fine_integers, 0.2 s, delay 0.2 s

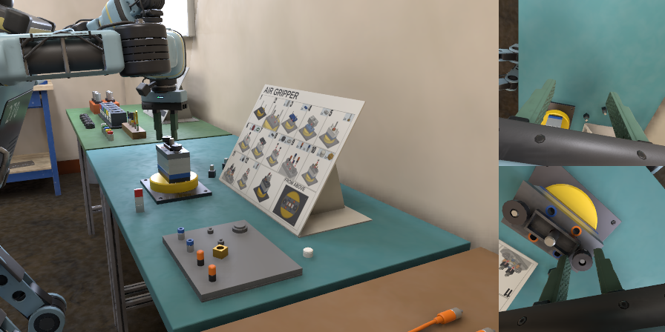R 444 75 139, 0 -1 -100, -89 46 0, 32. L 441 362 304, 0 0 -100, 99 17 0, 68. Base. Camera 359 -1083 381, 25 93 -28, 96 -27 -1
44426,7536,13876,16298,-26819,72,3177,44145,36199,30425,20181,24003,-12,6778,0,0,0

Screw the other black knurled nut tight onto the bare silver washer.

44430,7549,13879,16393,-26753,68,0,44138,36188,30456,20196,23996,-34,6778,10,-15,2
